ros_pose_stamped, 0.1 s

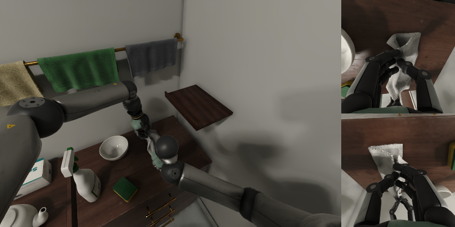R 480 -17 96, 33 8 -94, -40 92 -6, 1, tips 0 -8 146, 23 -2 145, 0 12 149, -23 -2 145. L 661 58 98, 7 -14 -99, 35 -93 15, 2, tips 0 7 143, 23 -4 145, 0 -12 147, -23 -4 144. Base. Head -8 42. Camera 139 -12 706, 73 -10 -67, -14 -99 0
right_pose: {position: {x: 0.4804, y: -0.0165, z: 0.0964}, orientation: {x: -0.206, y: 0.964, z: 0.007, w: 0.171}}
right_gripper: {position: 0.0015}
right_thumb: {thumb_x: 0.0000, thumb_y: -0.0076, thumb_z: 0.1459}
right_index: {index_x: 0.0230, index_y: -0.0017, index_z: 0.1449}
right_middle: {middle_x: 0.0000, middle_y: 0.0116, middle_z: 0.1486}
right_ring: {ring_x: -0.0230, ring_y: -0.0020, ring_z: 0.1448}
left_pose: {position: {x: 0.6606, y: 0.0578, z: 0.0979}, orientation: {x: 0.981, y: 0.179, z: 0.020, w: 0.074}}
left_gripper: {position: 0.0017}
left_thumb: {thumb_x: 0.0000, thumb_y: 0.0073, thumb_z: 0.1434}
left_index: {index_x: 0.0230, index_y: -0.0041, index_z: 0.1451}
left_middle: {middle_x: 0.0000, middle_y: -0.0120, middle_z: 0.1473}
left_ring: {ring_x: -0.0230, ring_y: -0.0036, ring_z: 0.1444}
base: {forward: 0.0000, left: 0.0000, turn_left: 0.000}
head: {pan: -0.140, tilt: 0.732}

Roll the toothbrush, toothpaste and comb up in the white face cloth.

right_gripper: {position: 0.0000}
right_thumb: {thumb_x: 0.0000, thumb_y: 0.0041, thumb_z: 0.1406}
right_index: {index_x: 0.0230, index_y: -0.0020, index_z: 0.1448}
right_middle: {middle_x: 0.0000, middle_y: -0.0002, middle_z: 0.1445}
right_ring: {ring_x: -0.0230, ring_y: -0.0021, ring_z: 0.1447}
left_gripper: {position: 0.0000}
left_thumb: {thumb_x: 0.0000, thumb_y: 0.0013, thumb_z: 0.1404}
left_index: {index_x: 0.0230, index_y: -0.0043, index_z: 0.1449}
left_middle: {middle_x: 0.0000, middle_y: -0.0048, middle_z: 0.1448}
left_ring: {ring_x: -0.0230, ring_y: -0.0037, ring_z: 0.1452}
